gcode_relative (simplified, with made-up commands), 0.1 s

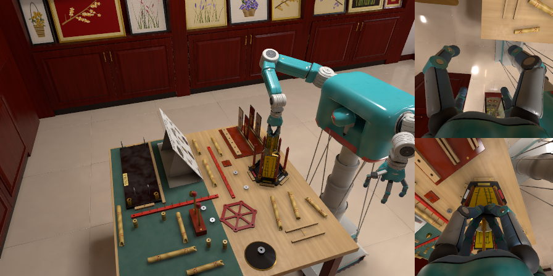R 367 -227 203, 0 0 -100, -14 99 0, 5, tips 0 -8 123, 8 0 122, 0 11 123, -11 0 122. L 315 403 343, -1 -1 -100, 67 -74 0, 106, tips 0 60 123, 59 0 123, 0 -60 124, -60 0 123. Base. Camera 1228 865 1178, -31 -74 -59, -92 40 -2

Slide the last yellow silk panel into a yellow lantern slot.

T1 G91 G1 X2.7 Y3.0 Z-1.0 A0.0 B0.0 C0.0 S0.0
T2 G91 G1 X0.0 Y0.0 Z0.0 A0.0 B0.0 C0.0 S106.4
